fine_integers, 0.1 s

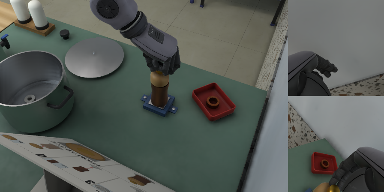R 371 -321 155, 0 1 -100, 100 0 0, 17, tips 15 29 125, 22 61 125, 5 61 126, -11 40 66, -27 38 59. L 637 -18 204, 0 0 -100, -100 0 0, 96, tips 15 12 123, 26 -105 124, 5 -106 125, -16 -106 122, -40 -102 103. Base. Camera 411 -810 644, -11 62 -78, 99 15 -2
37099,-32052,15545,-22210,-22146,-40,1750,1504,2868,12477,2172,6141,12544,500,6096,12578,-1126,3965,6637,-2708,3778,5933,63717,-1812,20391,-22218,22205,-2,9600,1501,1197,12309,2592,-10542,12444,500,-10618,12530,-1612,-10633,12168,-3972,-10201,10319,0,0,0

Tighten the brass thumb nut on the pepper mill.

37089,-32051,15442,-22352,-21998,-35,32,1605,4290,12076,2175,5812,12383,500,5592,12326,-1126,4015,6437,-2708,3778,5733,63692,-1808,20385,-22216,22207,6,9600,1500,1196,12309,2592,-10542,12444,500,-10618,12530,-1612,-10633,12168,-3972,-10201,10319,1,14,-2
